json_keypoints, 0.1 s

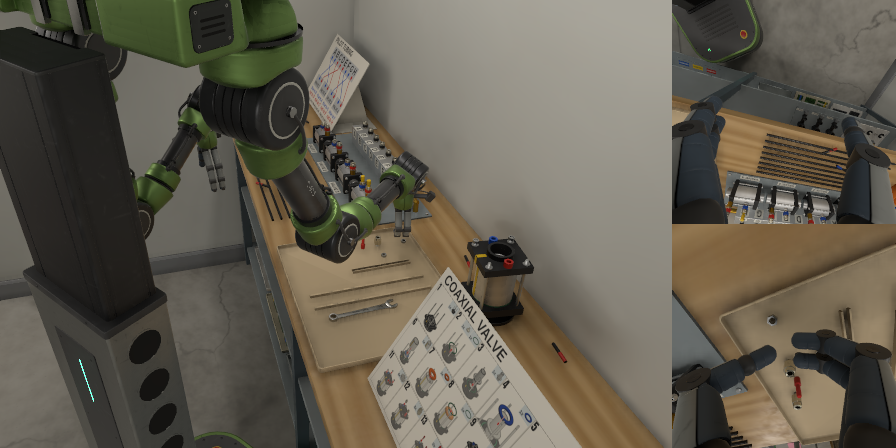R 665 -142 911, 0 0 -100, -78 -63 0, 15, tips 0 -16 127, 12 16 129, -12 16 129. L 414 320 1040, 0 0 -100, 42 91 0, 126, tips 0 75 145, 12 -74 147, -12 -74 147. Base. Camera -461 -785 1780, 66 51 -55, 61 -79 1
{"right": {"points": [664.4, -142.2, 1031.2, 678.2, -131.3, 911.3, 651.1, -153.1, 911.2], "thumb": [0.0, -16.0, 126.8], "index": [11.5, 15.6, 128.9], "middle": [-11.5, 16.1, 128.7]}, "left": {"points": [413.6, 320.6, 1160.4, 444.6, 386.7, 1040.4, 382.9, 254.2, 1040.4], "thumb": [0.0, 75.2, 145.4], "index": [11.5, -74.1, 146.5], "middle": [-11.5, -74.1, 146.5]}, "base": [0.0, 0.0, 0.000]}

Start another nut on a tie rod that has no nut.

{"right": {"points": [664.4, -142.4, 1031.3, 679.4, -130.2, 911.3, 649.7, -154.1, 911.3], "thumb": [0.0, -17.7, 130.0], "index": [11.5, 17.3, 131.0], "middle": [-11.5, 16.7, 130.8]}, "left": {"points": [413.6, 320.5, 1160.4, 444.7, 386.7, 1040.4, 383.0, 254.3, 1040.3]}}
